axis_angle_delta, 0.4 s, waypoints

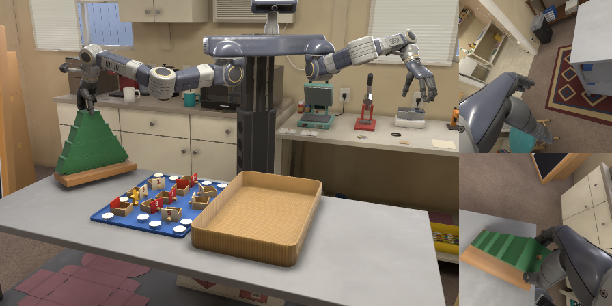R -41 -759 269, 24 11 -96, -89 -38 -26, 43, tips 14 12 124, 24 73 125, 6 67 124, -10 43 56, -22 42 51. L 366 470 337, 0 0 -100, -100 0 0, 96, tips 15 12 123, 21 -106 124, 4 -106 125, -13 -107 122, -28 -104 102. Base. Camera 1631 -737 629, -90 31 -32, 32 95 0

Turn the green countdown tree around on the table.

right position: -0.2 0.8 0.5; rotation: 0.03 -0.04 -1.00 18.2; gripper: 2.9; thumb: 0.3 3.8 -1.0; index: -0.1 -1.7 -0.4; middle: -0.1 -1.5 -0.6; ring: 0.0 0.0 0.0; little: 0.1 -0.1 0.1
left position: 0.0 0.1 -0.1; rotation: -0.88 0.47 0.04 0.1
base: 0.0 0.0 0.0
